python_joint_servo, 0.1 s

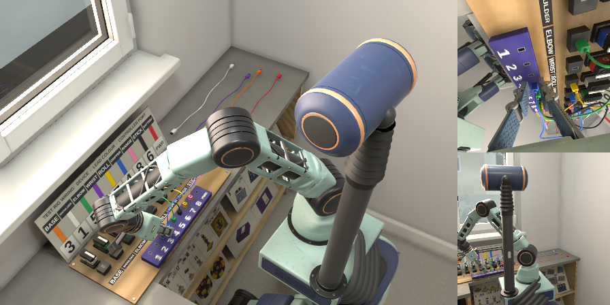R joints -61 37 -16 101 -13 67 136, 365 234 54, 1 -52 -85, 99 12 -6, 20. Torso joints 216. Base. Camera -216 727 1187, 40 -54 -74, -81 -59 0
arm.servo_j([-1.069, 0.641, -0.283, 1.760, -0.230, 1.165, 2.371])
arm.gripper.move(0.020)
torso.move(0.216)
base.move(0.000, 0.000, 0.000)

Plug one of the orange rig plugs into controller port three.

arm.servo_j([-1.071, 0.621, -0.286, 1.757, -0.232, 1.188, 2.365])
